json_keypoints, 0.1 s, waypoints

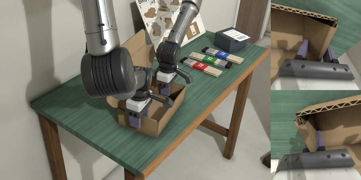R -19 -119 25, 0 0 -100, -6 100 0, 9. L -32 110 47, 0 -1 -100, -6 100 -1, 46. Base. Camera -476 836 770, 44 -69 -58, -85 -53 -1
{"right": {"points": [-18.8, -119.7, 144.8, -18.1, -133.9, 24.8, -19.8, -104.7, 24.9]}, "left": {"points": [-32.2, 111.0, 167.2, -33.7, 143.4, 47.1, -30.0, 77.3, 47.4]}, "base": [0.0, 0.0, 0.000]}

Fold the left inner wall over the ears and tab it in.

{"right": {"points": [-19.4, -119.2, 142.3, -18.2, -133.1, 22.3, -19.7, -105.2, 22.3]}, "left": {"points": [-32.4, 122.4, 151.2, -32.9, 135.5, 31.2, -31.4, 108.5, 31.3]}, "base": [-0.1, 0.4, -0.001]}
